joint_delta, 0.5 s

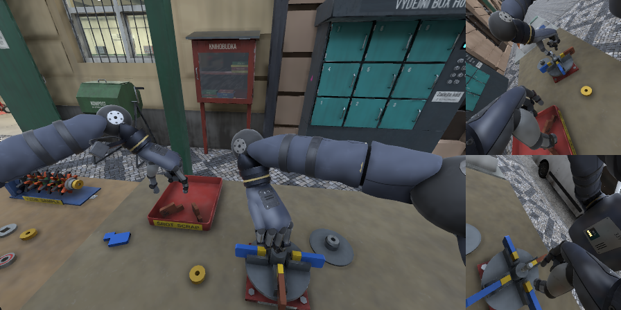R joints 107 -6 -101 72 -49 115 33, 416 39 974, -1 1 -100, -71 -70 0, 15, tips 15 26 125, 15 68 125, 6 43 69, -10 41 64, -22 39 58. L joints 128 78 -116 103 127 -74 -47, 451 331 1012, 0 0 -100, -34 94 0, 44, tips 15 -6 124, 14 -87 125, 6 -43 74, -10 -40 66, -21 -40 59. Torso joints 604. Base. Camera 136 32 1342, 82 30 -48, 34 -94 0

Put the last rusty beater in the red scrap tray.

R559521496709334491190499t500500500i500500500m500500503r500500502l500500501 L501501500501500499501501t499500500i500500500m500500500r500500500l500500499 T499 B500500500
